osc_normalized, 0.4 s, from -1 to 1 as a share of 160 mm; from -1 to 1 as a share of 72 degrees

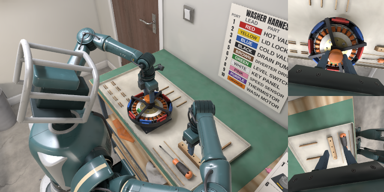R 407 -233 156, 0 1 -100, -100 -1 0, 46. L 429 118 148, 0 0 -100, -8 -100 -1, 42. Base. Camera 19 -560 878, 36 65 -67, 83 -55 -7

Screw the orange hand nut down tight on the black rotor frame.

[0.000, 0.000, 0.000, 0.000, 0.000, 0.000, 0.17, -0.006, -0.002, -0.008, 0.002, -0.003, -0.670, 0.42, 0.000, 0.000, 0.000]
